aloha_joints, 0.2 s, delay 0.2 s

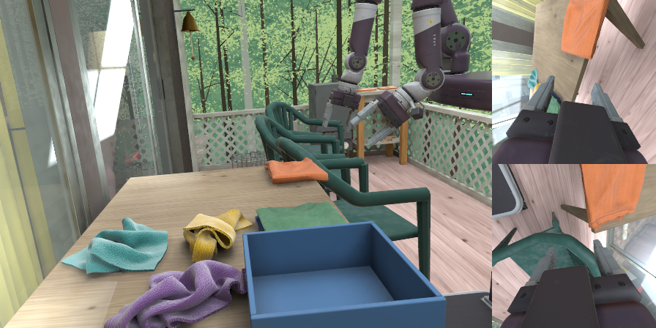R joints 7 22 31 116 -1 -6 -96, 419 -234 134, 29 -4 -96, 96 0 29, 73. L joints -44 24 43 118 32 -56 -76, 405 -4 153, 77 -13 -62, -63 -8 -77, 74. Torso joints 766. Base. Camera 790 1068 373, -3 -97 -26, -100 5 -8
[-0.762, 0.425, 0.748, 2.052, 0.563, -0.972, -1.329, 0.78, 0.126, 0.386, 0.535, 2.018, -0.015, -0.096, -1.681, 0.78, 0.766, 0.000, 0.000, 0.000]

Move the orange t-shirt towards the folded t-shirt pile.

[-0.779, 0.514, 0.761, 1.965, 0.597, -1.037, -1.351, 0.78, 0.073, 0.395, 0.652, 2.034, -0.004, -0.461, -1.638, 0.81, 0.766, 0.000, 0.000, 0.000]
